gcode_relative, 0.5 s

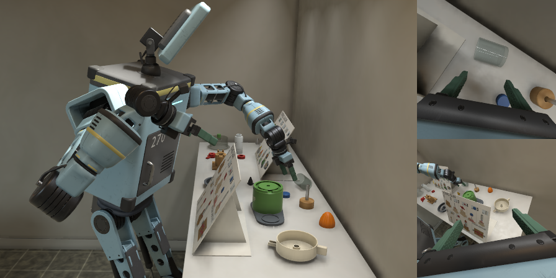R 346 -253 424, 43 71 -56, 86 -52 0, 110. L 461 498 70, 33 23 -92, 64 -76 4, 82. Base. Camera 787 -1248 714, -37 89 -26, 92 39 1

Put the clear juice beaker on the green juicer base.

T2 G91 G1 X12.3 Y0.1 Z14.9 A-3.9 B-0.5 C20.1 S82.0
